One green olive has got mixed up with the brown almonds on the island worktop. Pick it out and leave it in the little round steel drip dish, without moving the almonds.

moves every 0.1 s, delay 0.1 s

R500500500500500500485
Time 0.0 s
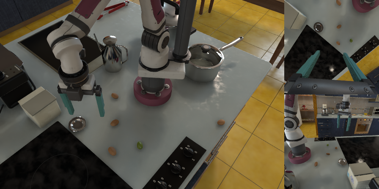C550 R459638348500600500600500492080

R504502500
R509505501500498500471
R519512502500496500500
R531519502500495500484
R539526503500494500500
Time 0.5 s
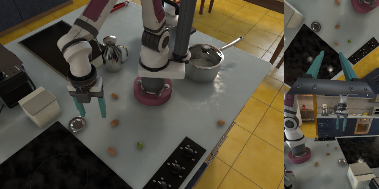C550 R465642349499600500600501496044

R542531504500494499500
R542534503500494499500
R541537503500494499500
R538541503500493499500
R533545503499493499500
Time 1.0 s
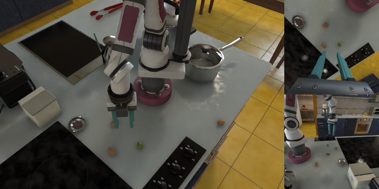C550 R489663350499600501600501509036

R525546502499494499500
R517545501499494499500
R510536501500495499500
R504524501500496499500
R501513500
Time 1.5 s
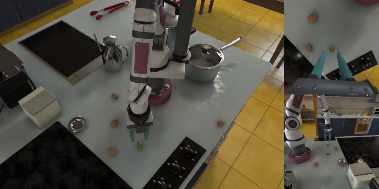C550 R497683351500600501598500519036

R500506500499499500500
hold
hold
R500500499500500500497
R500502499
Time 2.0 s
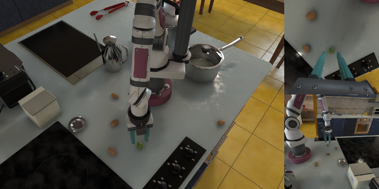C550 R497685351500600500598500520036

R500506500
R500511500500500500497
R500514500
R500514499
R500511499
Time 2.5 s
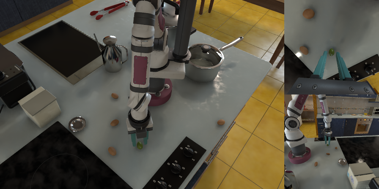C550 R497691351500600500598500520030

R500508500
R500506500
R500504500500500500497
R500501499500500500497
R500500500500500500497
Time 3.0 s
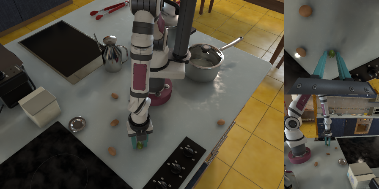C550 R497694351500600500598500520029

R500500500500500500497
hold
R500500500500500500497
hold
R500499500500500500497
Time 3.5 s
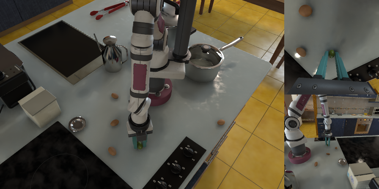C550 R497694351500600500598500520022

hold
R500500500
hold
hold
R500494500
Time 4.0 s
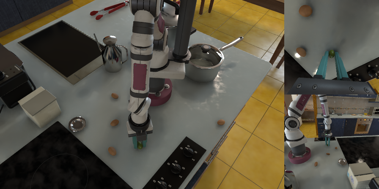C550 R497694351500600500598500520021

R499487500
R496477501
R491469503
R479468508
R465472514
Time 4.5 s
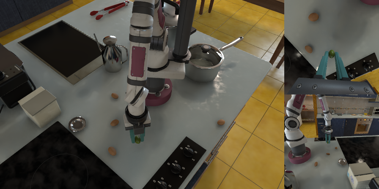C550 R493681352500600500598500520021

R455481517
R450490519
R448496520
R448498520
R448500520
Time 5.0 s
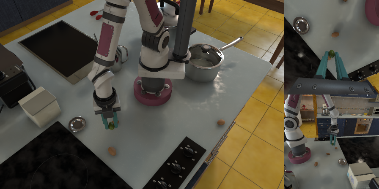C550 R467675362501600499598499520021

R448501520
R448504520
R449508519
R456515517
R465520514
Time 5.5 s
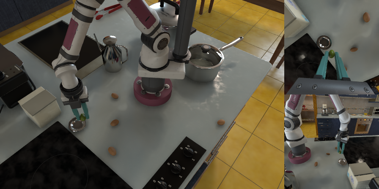C550 R443677371501600500598499520021

R479520508
R491516503
R498509501500500501500
R499503500
R499501500
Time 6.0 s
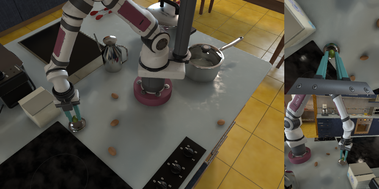C550 R435685374501600500598499520021

R500501500
hold
hold
R500504500
R501508499
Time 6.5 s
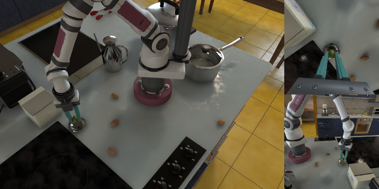C550 R435685374500600500598500520021

R501511499
R501513500
R500512500
R500508500
R500504500
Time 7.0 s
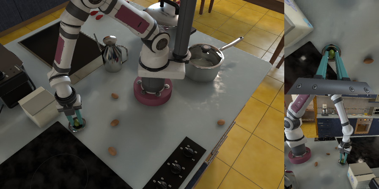C550 R435692374500600500598500520021

hold
hold
hold
R500500500500500500505
hold
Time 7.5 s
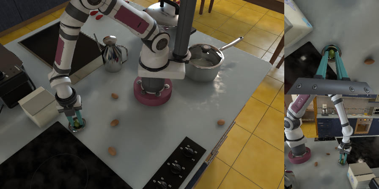C550 R435692374500600500598500520021

hold
hold
R500497500
R500493500
R500484500
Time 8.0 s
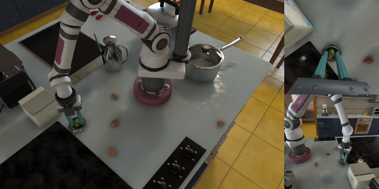C550 R435691374500600500598500520026

R500473500
R500465500500500500540
R500462500500500500540
R500467500500500500540
R500476500500500500534
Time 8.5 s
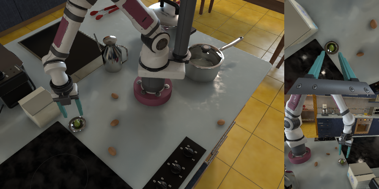C550 R435675374499600500598501520053

R500486499
R500494499
hold
hold
hold
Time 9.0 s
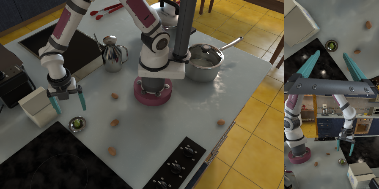C550 R435670374500600500598501520080

hold
hold
hold
hold
hold
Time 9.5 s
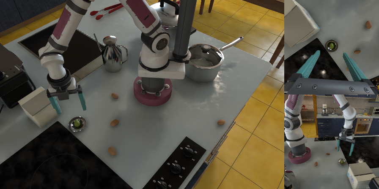C550 R435670374500600500598500520080

hold
hold
hold
hold
hold
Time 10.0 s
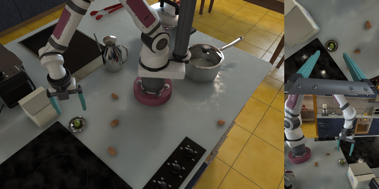C550 R435670374500600500598500520080

hold
hold
hold
hold
hold
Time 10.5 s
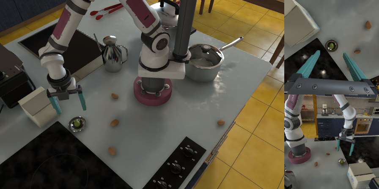C550 R435670374500600500598500520080

done
